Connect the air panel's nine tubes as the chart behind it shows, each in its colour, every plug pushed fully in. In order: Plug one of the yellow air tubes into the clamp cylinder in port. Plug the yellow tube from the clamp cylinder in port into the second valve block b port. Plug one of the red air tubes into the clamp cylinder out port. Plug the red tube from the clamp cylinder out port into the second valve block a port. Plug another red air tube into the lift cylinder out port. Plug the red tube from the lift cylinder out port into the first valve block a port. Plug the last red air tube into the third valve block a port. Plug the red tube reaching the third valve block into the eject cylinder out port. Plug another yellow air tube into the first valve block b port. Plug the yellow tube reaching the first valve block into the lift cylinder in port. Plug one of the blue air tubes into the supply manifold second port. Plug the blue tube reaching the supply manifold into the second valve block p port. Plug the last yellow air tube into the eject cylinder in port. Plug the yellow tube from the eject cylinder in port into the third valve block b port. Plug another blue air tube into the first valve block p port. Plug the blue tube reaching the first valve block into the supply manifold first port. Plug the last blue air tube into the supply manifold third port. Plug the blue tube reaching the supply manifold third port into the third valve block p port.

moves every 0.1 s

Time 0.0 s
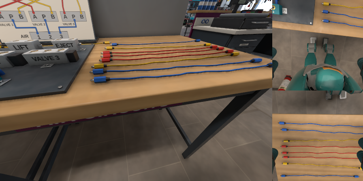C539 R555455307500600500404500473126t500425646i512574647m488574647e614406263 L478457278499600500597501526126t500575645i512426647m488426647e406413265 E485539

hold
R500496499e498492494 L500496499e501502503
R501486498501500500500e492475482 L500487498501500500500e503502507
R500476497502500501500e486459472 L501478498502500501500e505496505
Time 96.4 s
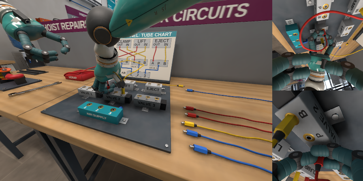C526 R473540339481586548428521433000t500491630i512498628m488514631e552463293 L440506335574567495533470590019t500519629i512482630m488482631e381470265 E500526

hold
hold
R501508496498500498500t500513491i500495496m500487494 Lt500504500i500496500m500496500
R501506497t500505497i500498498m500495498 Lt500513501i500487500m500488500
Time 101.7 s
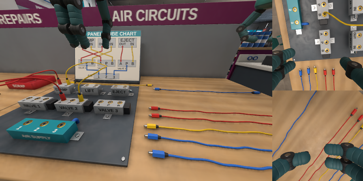C526 R598496333510599502557496418019t500481629i512517630m488518630e620441262 L479496312490599498524504597073t500545645i512456646m488455647e415442285 E500526

B516488432
B514490438
B512491447
B510493458
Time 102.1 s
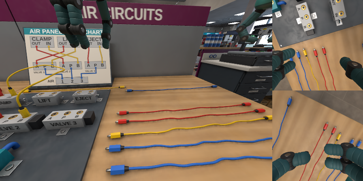C526 R598496333510600502557496418019t500481629i512517630m488518630e620441262 L479496312490599498524504597073t500545645i512456646m488455647e415442285 E500526

B507495471
B503497486
hold
L499500499500500500500
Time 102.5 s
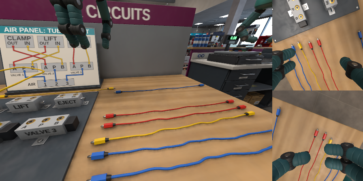C526 R598497333510600502557496418019t500481629i512517630m488518630e620441262 L479496312490599498524504597073t500545645i512456646m488455647e415442285 E500526

hold
L500500500
hold
hold
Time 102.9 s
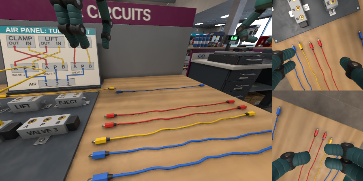C526 R598496333510599502557496418019t500481629i512517630m488518630e620441262 L479496312490599498524504597073t500545645i512456646m488455647e415442285 E500526

hold
R499507500502500498500t500499500i500502500m500502500 L501507501501500503500
R498515501505501495500t500490501i500510500m500510500 L502515502503499506500
R497520501506502493500t500484503i500518506m500518506 L503519503504498508500
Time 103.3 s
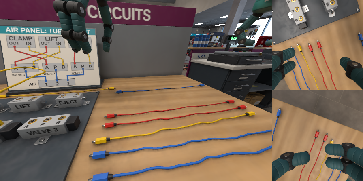C526 R598500334513599506556497417025t500478630i512520630m488521630e621442262 L479499312485599500523503597073t500545645i512456646m488455647e417443286 E500526

R496521502507502493500t500483510i500520515m500520515 L504520503504498509500
R496521502507501493500t500483514 L503522503504498510500
R497522502507501492500t500489511m500506507 L503523503504499510500
R497522501508502492500i500505504m500505503 L503522503504499510500
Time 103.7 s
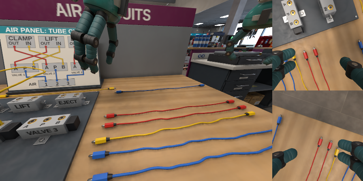C526 R596509335525596515554499416066t500457643i512540645m488541645e621444262 L480509314471596505521501598073t500545645i512456646m488455647e425445289 E500526

R496522501508502492500i500504502 L503522503504498510500
R496522502507501492500 L503522503505498509500
R496523502507501492500t500499500 L503522503504499509500
R496522502507502493500 L503522503504499509500e525503503
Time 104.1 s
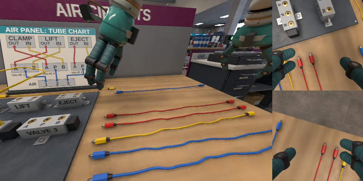C526 R595518336536590525552503415072t500455645i512544647m488544646e620448265 L481518315457590510518497598073t500545645i512456646m488455647e435449292 E500526

R497522502507502493500 L504522503504498510500e528499502
R497522502508501492500 L504521503505498510500e528504502
R497523501507501492500 L503523502504499509500e525512502
R496521502507502492500 L503522503504499509500
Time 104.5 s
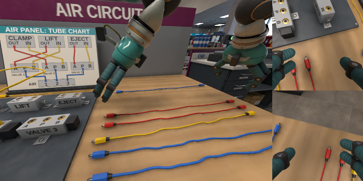C526 R594528336546582534551507414073t500454645i512544647m488545646e618452269 L482527316444582515517494598073t500545645i512456646m488455647e446451293 E500526

R496523501507501493500 L502523503504499508500
R498526500504501496500e491513511 L501526502502499505500
R500526500502501498500 L501526501501500502500
R500522501 L500523500501500501500
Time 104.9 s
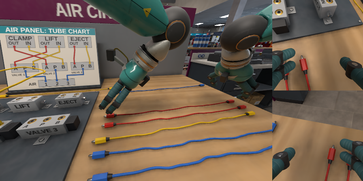C526 R593539337553576538550509414073t500454645i512544647m488545646e614458274 L483538317437576517516492598073t500545645i512456646m488455647e454459293 E500526

R500517501 L500517500
R500512502 L500512501
R499509503 L500509504
R499504507 L499504507
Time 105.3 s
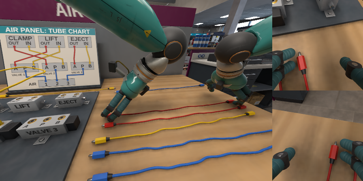C526 R593545338553576538550509414073t500454645i512544647m488545646e613462276 L483544318437576517516491598073t500545645i512456646m488455647e455463293 E500526

R498501510 L498501509
R498501511 L498501511
R498501510m500498501 L498501511m500501500
R498501510 L498501510
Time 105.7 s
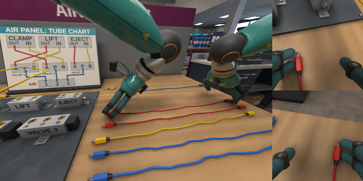C526 R592545341553576538550509414074t500454645i512544647m488546646e610463278 L482544322437576517516491598073t500545645i512456646m488454647e456464293 E500526

R498501508 L498501508m500502500
R499501505m500496500 L499501505
Rm500495500 Lm500503500
Rm500494500
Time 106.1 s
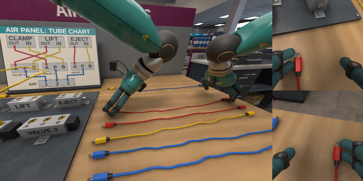C526 R591545344553576538550508414074t500454645i512544647m488546646e609463279 L482544325437576517516492598073t500545645i512456646m488454646e456464293 E500526

R500501501 Lm500504500
hold
Rm500496500 Lm500505500
hold
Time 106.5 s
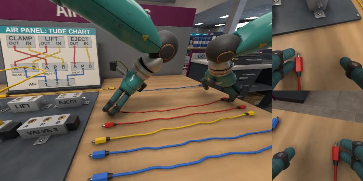C526 R591545344553576538550508414073t500454645i512544647m488545646e609463279 L482544325437576517516492598073t500545645i512456646m488454646e456464293 E500526

Rt500504496i500496494m500493494 Lt500496496i500504495m500507495
R501501500499500500500t500509491i500488484m500487484 L500500500499500500500t500492491i500512484m500513484
R502500499498500500500t500511486i500488485 L499500499498500499500t500489486i500511485m500511485
R502499498497500500500t500511488i500490491m500491491 L499500497497500499500t500489488i500510490m500509491
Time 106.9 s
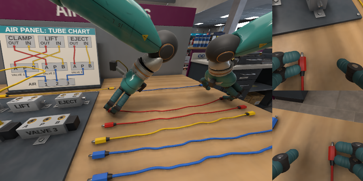C526 R592545344553576537550507414051t500463637i512532633m488531633e609463278 L481544324438577516516493598052t500537637i512468634m488468633e455464293 E500526

R502500497496500499500i500490497m500491497 L499500496497500499500t500492493i500510497m500510498
R502501497496500499500t500504497i500488499m500488499 L499500497497500499500t500496497i500511499m500512499
R503501498497499499500t500503499i500495500m500495500 L498500498496500500500t500497499i500507500m500506500
R503501498497500500500t500506500i500495500m500495500 L498501497496500500500t500495500i500505500m500505500
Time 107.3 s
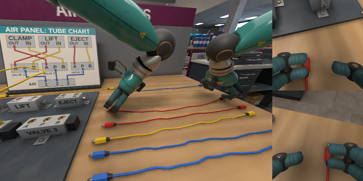C526 R593545343554578533550502414033t500471629i512521631m488521630e609463278 L481544323438578512516498599033t500529629i512478630m488479631e454465293 E500526

R502501498496500500500t500507500i500497500m500497500 L499501497496500499500t500493500i500504500m500503500
R502500498496500499500 L499500497496500499500t500495500
R502500498496500499500t500504500i500498500 L499500497497500499500t500496500
R503501497496500500500t500504500 L498501497497500499500t500496500
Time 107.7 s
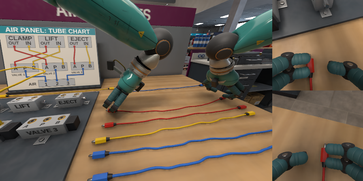C526 R594545342554579528550497414023t500478629i512518631m488518630e609463279 L480545321439579508516503599023t500522629i512482630m488482631e453465294 E500526

R503501497496500500500t500500499m500499500 L498501497496500499500t500499499i500502499m500502499
R503501498497500499500t500504498i500495498m500495498 L499500497496500500500t500496498i500504498m500505498
R502500498497500499500t500501499i500498499m500499499 L499500497496500500500t500499500i500499500m500499500
R502500498496500499500t500501501i500501500m500501500 L499501497496500499500i500498501m500498501
